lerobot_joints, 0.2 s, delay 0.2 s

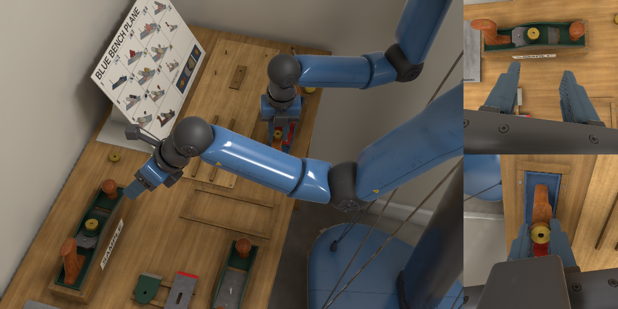R joints -20 -3 111 0 -108 -73, 393 -100 125, 0 0 -100, 100 5 0, 24. L joints -5 25 90 0 -80 159, 695 161 254, 57 -5 -82, -38 -90 -21, 50. Torso joints 845. Base. Camera 455 839 1269, 4 -60 -80, -100 -6 0
{"right_j1.pos": -20.3, "right_j2.pos": -2.5, "right_j3.pos": 110.6, "right_j4.pos": 0.0, "right_j5.pos": -108.2, "right_j6.pos": -72.7, "right_grip.pos": 26, "left_j1.pos": -5.0, "left_j2.pos": 24.9, "left_j3.pos": 90.2, "left_j4.pos": 0.1, "left_j5.pos": -80.2, "left_j6.pos": 158.6, "left_grip.pos": 53, "t1.pos": 845.0, "forward.pos": 0.0, "left.pos": 0.0, "turn_left.pos": 0.0}

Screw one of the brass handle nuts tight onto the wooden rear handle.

{"right_j1.pos": -20.2, "right_j2.pos": -2.3, "right_j3.pos": 110.3, "right_j4.pos": 0.0, "right_j5.pos": -108.1, "right_j6.pos": -20.9, "right_grip.pos": 22, "left_j1.pos": -5.0, "left_j2.pos": 25.0, "left_j3.pos": 90.0, "left_j4.pos": 0.1, "left_j5.pos": -80.1, "left_j6.pos": 158.6, "left_grip.pos": 53, "t1.pos": 845.0, "forward.pos": -0.1, "left.pos": 0.1, "turn_left.pos": 0.0}
